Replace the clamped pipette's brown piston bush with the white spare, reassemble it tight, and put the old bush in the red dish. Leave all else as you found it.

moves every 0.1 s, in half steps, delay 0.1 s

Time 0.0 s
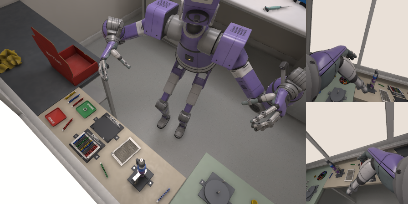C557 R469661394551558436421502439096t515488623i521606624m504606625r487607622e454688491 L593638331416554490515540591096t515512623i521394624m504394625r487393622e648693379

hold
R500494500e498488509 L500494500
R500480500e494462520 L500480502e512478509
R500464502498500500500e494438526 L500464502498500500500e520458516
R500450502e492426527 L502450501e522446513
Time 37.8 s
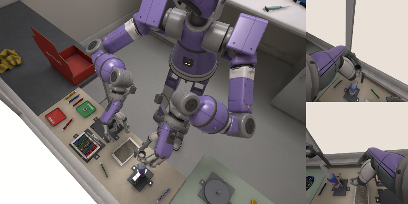C557 R477674323537578449419500441032t515514624i515579626m506544575r490540566e443660425 L501651298435575492489501599017t514468623i524436625m503435625r488440622e592660329

L500478500
Lt508457476i496529486
hold
L500500500
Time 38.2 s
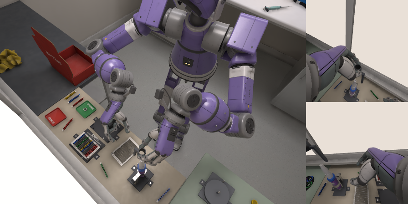C557 R477674323537578449419500441032t515514624i515579626m506544575r490540566e443660425 L501647298435575493489500599017t515468623i522435625m503436625r488440622e590657328

L504500498t508460478i498528487m502513494
L521498492t506466484i498524490m502511496
L543498485t504473489i499519493m502508497
L568498477t502480493i500515495m501505498
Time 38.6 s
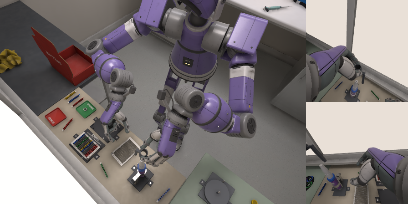C557 R477674323537578449419500441032t515514624i515579626m506544575r490540566e443660425 L504647296435575492489500599018t517468624i520434625m503437625r488440622e592657328

R504502498 L587500470t501483495i499514496m501504499e585500503
R516508488500512500500e514510472 L596512470t500486496i498513496m501505498
R532514475500524500500 L595526471t500487496i499511496
R546516466500532500500 L595544474t500488497i500510497m501504499
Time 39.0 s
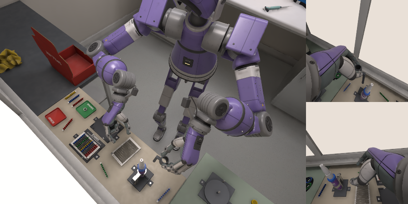C557 R480676320533578446415500448032t515514624i515579626m506544575r490540566e446663419 L525649290435575492489501599019t517470624i520435625m504437625r488440622e614659331

R552520463501536501500 L591554476m501503499
R554520463501538501500 L585556479t500488497
R554522463499538501500t500502500i500499500e576524417 L578552481t500489497i499509498
R553522461499538501500t500501500e579516423 L561542485i499508498
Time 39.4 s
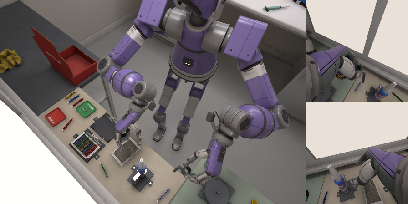C557 R490680313519578440405500469032t515514624i515579626m506544575r490540566e457669406 L541659286435575493489500599020t516471625i521435625m504436625r488440622e629661338

R549522463500534500500t500501500e579510431 L542528489m500503499
R539522465500526500500 L521514494
R528528469500520500500i500499500 L507506498t500490497
R515532471500512500500t500505499i500495499m500500499r500500499
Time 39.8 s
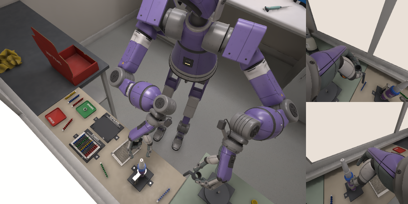C557 R498685305505578437400500492031t515515624i515578626m506544575r490540566e473671392 L549665284435575493489500599020t516471624i521435625m504436625r488440622e639660344

R508532473t500502500i500498500m500500499r501500500
R504532474t500504500i500496500r501500500
R501528477500500500500t500499500i500501500m500500501r500500501
R499516486t500499500m500500501
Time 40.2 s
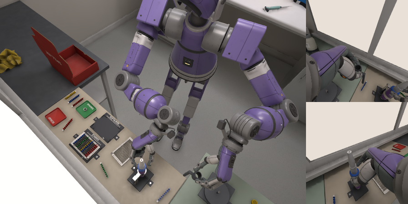C557 R500691300503578437400500495025t515519624i515575625m506544574r491540566e479673388 L549664284435575492489500599020t516471624i521435625m504436625r488440622e639660344

hold
R500500500
hold
Rt500502500i500498500
R499500501500502500500t500508500i500492500
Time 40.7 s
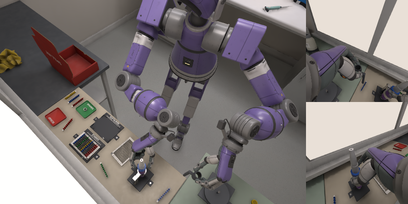C557 R500693298503578437400500495027t515518624i515576625m506544574r490540566e481673388 L549664284435575492489500599020t516471624i521435625m504436625r488440622e639660344

R499502501t500512500i500489500
R501502501500502500500t500511500i500489500
Rt501506499i501494499r500500499
Rt502522493i503478492m500500497r500500497
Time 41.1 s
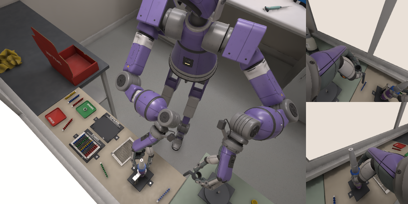C557 R500693299502578437400500497018t515524625i515571626m506544574r490540566e481673388 L549664284435575492489500599020t516471624i521435625m504436625r488440622e639660344

Rt504537484i506463483
Rt505541481i507460480m500500497r500500497
R498500499500498500500t505543480i508459480m500500497r500500497
R498500499500490500500m500500497r500500497
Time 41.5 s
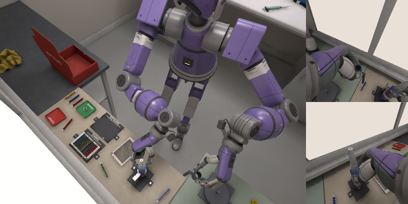C557 R500693299502578437400500497016t515526624i515569625m506544571r490540563e481673388 L549664284435575492489500599020t516471624i521435625m504436625r488440622e639660344

R496500499500480500500m500500497r500500497e468496515
R494500498499468499500m500500497r500501497 L500500500
R496500496499462499500
R495500496500458500500t503542480m500500497r500501497
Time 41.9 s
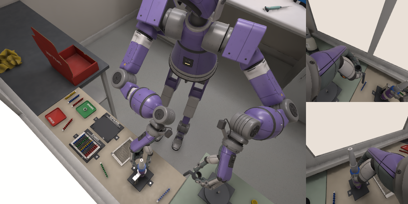C557 R500693299512578438402500480016t517525624i515569625m506544567r490541559e476673391 L549664284435575492489500599020t516471624i521435625m504436625r488440622e639660344

R494500498500458500500 Lt499490498m501502500
R496498499500460500500t501542480i508459480m500500497r500501498e451482529
R494500498500458500500
R496500496499458499500
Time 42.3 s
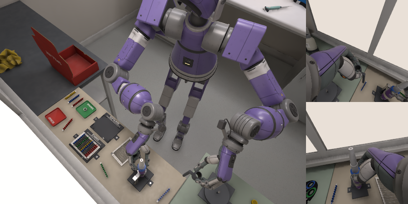C557 R500693299529578444412499453016t518526624i515569625m506544564r490542556e466671397 L549664284435575492489500599020t514471625i521436625m504435626r488440622e639660344

R496500496500458497500m500501499r500501500
R496500496501458499500 Lt502490497i499507498m500503498
R496500496500460500500
R497500497500468500500
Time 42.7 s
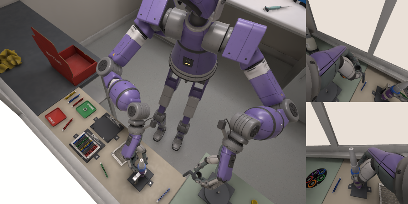C557 R500693298544578455429500429016t515526624i515569625m506545563r490543556e458667402 L549664284435575492489500599020t514471624i521436625m504436625r488440622e639660344

R497500497500474500500e478476504
R499500499500486500500
hold
hold
